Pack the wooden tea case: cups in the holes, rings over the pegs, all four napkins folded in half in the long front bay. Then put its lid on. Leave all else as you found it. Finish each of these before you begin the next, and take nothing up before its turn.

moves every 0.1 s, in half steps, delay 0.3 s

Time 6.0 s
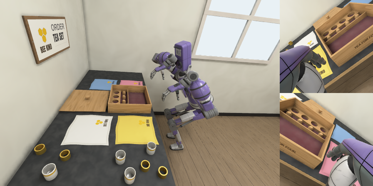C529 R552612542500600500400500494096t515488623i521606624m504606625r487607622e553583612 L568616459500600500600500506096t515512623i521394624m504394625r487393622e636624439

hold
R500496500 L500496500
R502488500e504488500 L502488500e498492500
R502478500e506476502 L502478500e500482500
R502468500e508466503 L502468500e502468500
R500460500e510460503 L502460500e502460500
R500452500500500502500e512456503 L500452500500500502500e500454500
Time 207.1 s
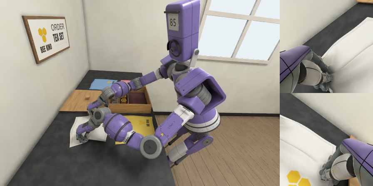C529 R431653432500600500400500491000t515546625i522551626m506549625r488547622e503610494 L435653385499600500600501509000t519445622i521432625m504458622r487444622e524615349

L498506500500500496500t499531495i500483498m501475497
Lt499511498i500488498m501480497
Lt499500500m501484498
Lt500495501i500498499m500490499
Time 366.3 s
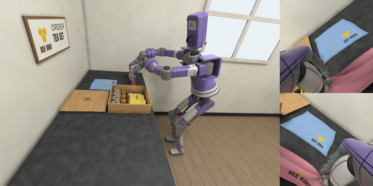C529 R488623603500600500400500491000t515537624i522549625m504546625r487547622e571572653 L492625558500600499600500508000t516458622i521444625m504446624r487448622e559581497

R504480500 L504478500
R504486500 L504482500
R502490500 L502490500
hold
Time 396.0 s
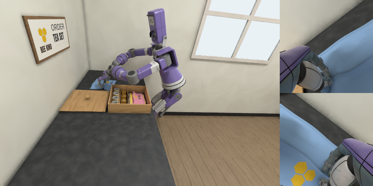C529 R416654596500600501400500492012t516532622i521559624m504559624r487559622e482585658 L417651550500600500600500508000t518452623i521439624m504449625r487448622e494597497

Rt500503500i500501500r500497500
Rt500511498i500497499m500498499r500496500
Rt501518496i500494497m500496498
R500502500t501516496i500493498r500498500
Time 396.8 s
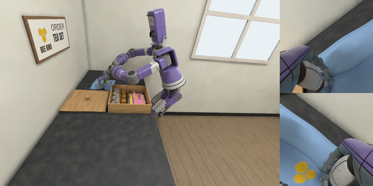C529 R416653596500600501400500492000t516540621i521554623m504553624r487553622e482585658 L417651550500600500600500508000t518452623i521439624m504449625r487448622e494597497

Rt501507498i499494498m500497499r500498500
Rt501508498i500493498m501496499r500497500
Rt501509497
hold
Rt501510497i500492498m500496499r500499500
Rm500496498
Ri499492497r500499500
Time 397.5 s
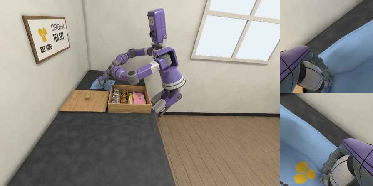C529 R416653596500600501400500492000t516539622i521553625m505551625r487549622e482585658 L417651550500600500600500508000t518452623i521439624m504449625r487448622e494597497

Rt501511496i499492497m500495498
hold
L500498500
R500498500t501512496 L500496500
R500494500i499491497 L500494500
R498488500 L500492500
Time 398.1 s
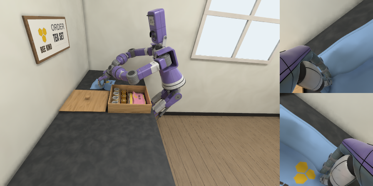C529 R416653596500600501400500492000t516539623i521552625m504550625r487548622e482585658 L417651550500600500600500508000t518452623i521439624m504449625r487448622e494597497

R498484500498500500500m500495498 L500488500
R498482500 L500488500
R498482500t501513496 L500488500
R498482500m501495498 L500486500
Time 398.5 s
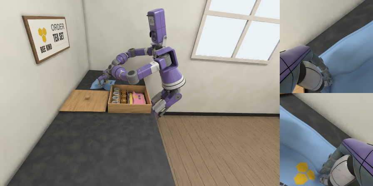C529 R416651596500600501400500492000t516539623i522552626m504550625r487548622e482584658 L417649550500600501600500508000t518452623i521439624m504449625r487448622e494597497

R500484500i499491496 L500488500
R500486500t501513495i498490496 L502490500
R500490500 L502492500
R498492500m500494497
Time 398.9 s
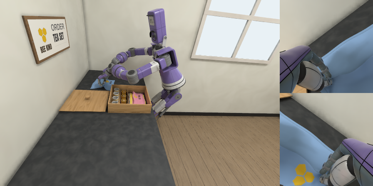C529 R415647596500600500400500492000t516539624i522552626m504549626r487548622e482582659 L417646550500600500600500508000t518452623i521439624m504449625r487448622e493596496

R498494500 L500498500
hold
Ri500489496
hold
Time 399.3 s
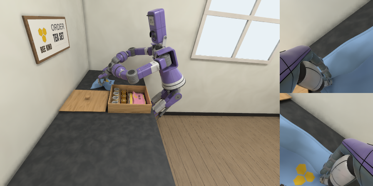C529 R415645596500600500400500492000t515539623i520553626m504549626r487548622e482581659 L417645550500600500600500508000t518452623i521439624m504449625r487448622e493595496

Rt501514495
Rt501514495
hold
L500498500
R500492500 L500490498
R498480500498500500500 L500480498498500500500
R496464500 L502466498
R498456500e498474506 L504454500
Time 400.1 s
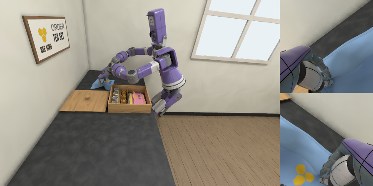C529 R415645596500600500400500492000t515539624i521552626m503548625r487548622e482581659 L417644550500600500600500508000t518452623i521439624m504449625r487448622e493595496

R498446502e499468508 L504446498
R498440502e498470506 L506442498
R504440502e500472508 L508440500
R508438500e500472508 L512438501
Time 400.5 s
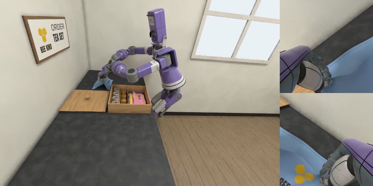C529 R414635596500600499400500492000t515539624i521552626m503548625r487548622e481576661 L418635550500600500600500508000t518452623i521439624m504449625r487448622e492591494

R514442501e503474510 L514440501
R518442501500500500500e505472512 L516442499
R522440501 L522442501
R526446500 L526446500e499472488
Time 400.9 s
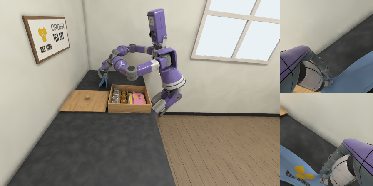C529 R416623596500600499400500492000t515539624i521552626m503548625r487548622e481571662 L420623550500600500600500508000t518452623i521439624m504449625r487448622e491587493

R532450500 L534450500e501472486
R540454500 L540454498
R546460497 L544460497
R550464495 L550464497
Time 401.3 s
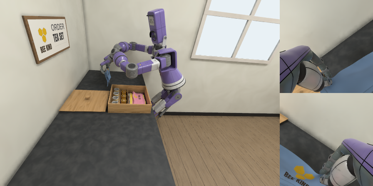C529 R422609596500600499400500492000t515539624i521552626m503548625r487548622e483564666 L426609550500600500600500508000t518452623i521439624m504449625r487448622e491579490

R552474495 L554474495
R558482494 L558482496
R560490494e509486509 L558490494
R560494494 L560496494
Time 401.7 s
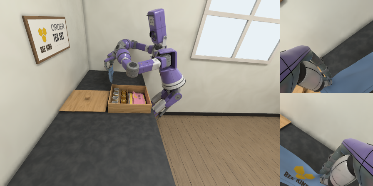C529 R431602596499600499400499492000t515539624i521552626m503548625r487548622e485562668 L435602549499600500600501508000t518452623i521439624m504449625r487448622e492577487

R558496492 L558498494e513496481
R554498493 L554498495e513486479
R546500495 L546498495e511476479
R536500496 L538500496e509472483
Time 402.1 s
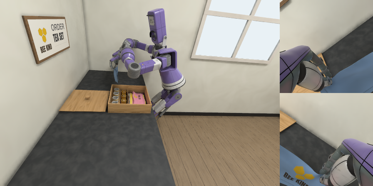C529 R446600594499600499400499492000t515539624i521552626m503548625r487548622e487559671 L450600548499600500600501508000t518452623i521439624m504449625r487448622e496577481

R526500496 L528500496e507476488
R520498497500498500500 L520500497e507480490
R512500499 L510500499
L502500500500498500500
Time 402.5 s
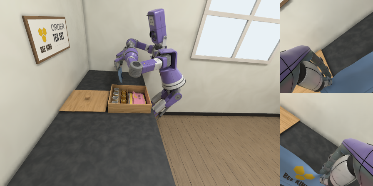C529 R454600593500600499400500492000t515539624i521552626m503548625r487548622e487559671 L458600547499600499600501508000t518452623i521439624m504449625r487448622e498573478

hold
hold
hold
hold
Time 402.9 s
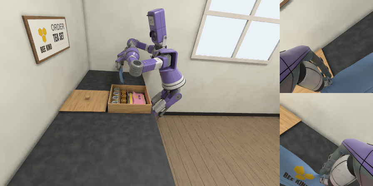C529 R456600593500600499400500491000t515539624i521552626m503548625r487548622e488559671 L460600547500600499600500509000t518452623i521439624m504449625r487448622e499571477

hold
hold
hold
hold
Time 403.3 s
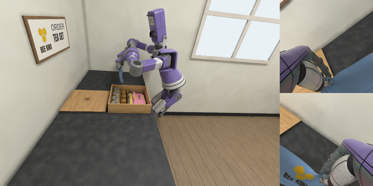C529 R456600593500600499400500491000t515539624i521552626m503548625r487548622e488559671 L460600547500600499600500509000t518452623i521439624m504449625r487448622e499571477

hold
hold
hold
hold
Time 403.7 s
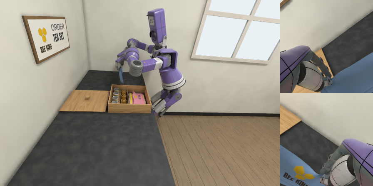C529 R456600593500600499400500491000t515539624i521552626m503548625r487548622e488559671 L460600547500600499600500509000t518452623i521439624m504449625r487448622e499571477

B498502500
B494506500
B490510500
B485515501
B481519501
B478522501
B474525501
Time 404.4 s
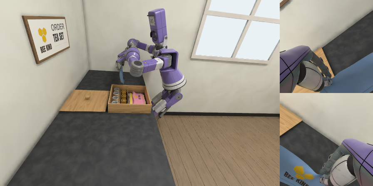C529 R458600591500600499400500491000t515539624i521552626m503548625r487548622e490559669 L462600545500600499600500509000t518452623i521439624m504449625r487448622e501571475

B472527501
B469531501
B466533501
B465534501
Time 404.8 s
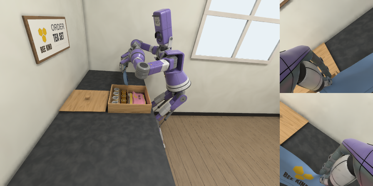C529 R469600582500600499400500491000t515539624i521552626m503548625r487548622e500559661 L473600536500600499600500509000t518452623i521439624m504449625r487448622e512571466

B463537501
B463537502
B462537502
B461538501
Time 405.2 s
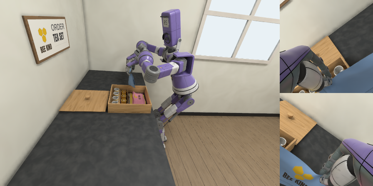C529 R485600569500600499400500490000t515539624i521552626m503548625r487548622e516559647 L489600523500600499600500510000t518452623i521439624m504449625r487448622e528571453

B462537501
B464535502
B466534502
B468532501
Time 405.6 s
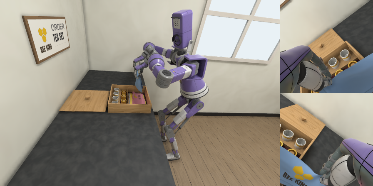C529 R505600552500600499401500490000t515539624i521552626m503548625r487548622e538559629 L510600505500600499599500510000t518452623i521439624m504449625r487448622e552571434

B469530501
B472528501
B476524501
B479521501
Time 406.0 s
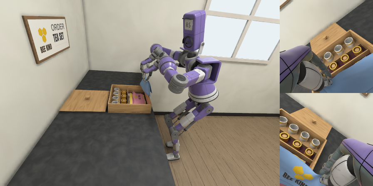C529 R521600538500600499401500490000t515539624i521552626m503548625r487548622e554559615 L526600492500600499599500511000t518452623i521439624m504449625r487448622e568571421

L498500502 B483517500
B487513500
B491508500
B495504500
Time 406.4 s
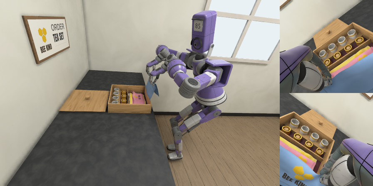C529 R533600529500600499401500489000t515539624i521552626m503548625r487548622e564559607 L538600482500600500599500511000t518452623i521439625m504449625r487448622e579571413

hold
hold
hold
hold
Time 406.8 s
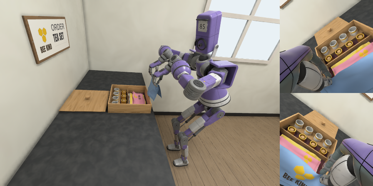C529 R537600526500600499401500489000t515539624i521552626m503548625r487548622e567559605 L542600480500600500599500511000t518452623i521439625m504449625r487448622e582571411

hold
hold
hold
R500508500 L500508500
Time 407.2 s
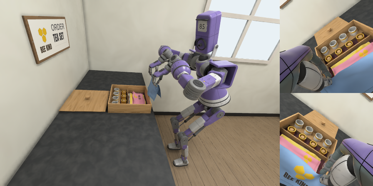C529 R537600526500600499401500489000t515539624i521552626m503548625r487548622e567559605 L541600480500600499599500511000t518452623i521439625m504449625r487448622e581571411

R500518500 L500518500
R498528500 L498528500
R496536498 L498536498
R494542498502500500500 L496542498
